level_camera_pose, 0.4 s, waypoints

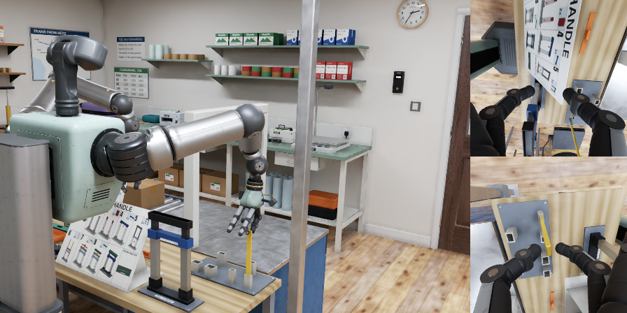R 67 581 1553, -8 99 -11, -55 -13 -82, 18, tips 0 -19 144, 23 100 132, 0 17 146, -23 101 131. L -378 460 1649, 0 100 0, 56 0 83, 37, tips 0 29 144, 23 -103 129, 0 -26 146, -23 -102 129. Base. Camera 814, 0 20 98, 100 -2 0
R517645638492599489445487418018t500500500i500500500m500500500r500500500 L406615662500600500556500583037t500500500i500500500m500500500r500500500 B500500500

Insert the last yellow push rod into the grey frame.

R517646638492599489445487418022t500498500i500503497m500502501r500502498 L405615662500600500556500583038i500500501
